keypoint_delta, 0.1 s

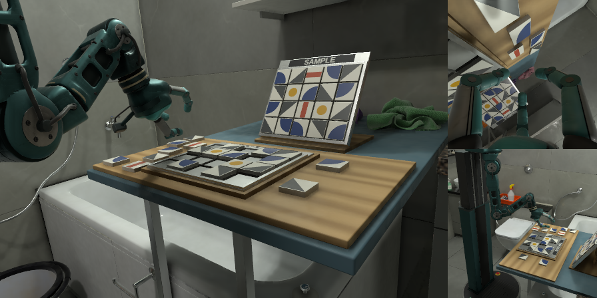R -127 101 761, 32 52 79, -12 -80 58, 53, tips 0 -35 152, 30 17 153, -30 18 152. Base. Camera 211, -2 24 97, 100 8 0

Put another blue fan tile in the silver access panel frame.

R499502505489503505512488500t500500500i500500500m500500500 B500500500
